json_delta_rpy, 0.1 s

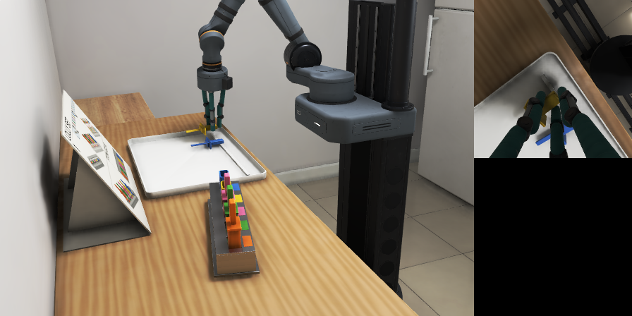R 379 -240 56, 0 -12 -99, -99 -12 1, 26. Base. Camera 771 1317 568, -27 -89 -37, -95 30 -4

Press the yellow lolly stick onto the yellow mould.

{"arm": {"position": {"x": 1.3, "y": 11.5, "z": 9.8}, "rotation": {"roll": -3.0, "pitch": 0.4, "yaw": 2.8}, "grip": 0.00}}
